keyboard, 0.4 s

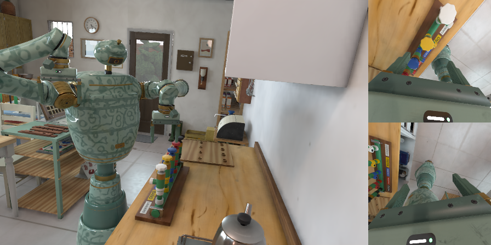R -446 177 841, 0 100 0, -94 0 -34, 110. L -57 329 923, 1 100 0, -98 1 -22, 93. Base. Camera 619, 2 26 97, 100 -8 0

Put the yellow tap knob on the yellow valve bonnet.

L> a22 r16 w25 z17
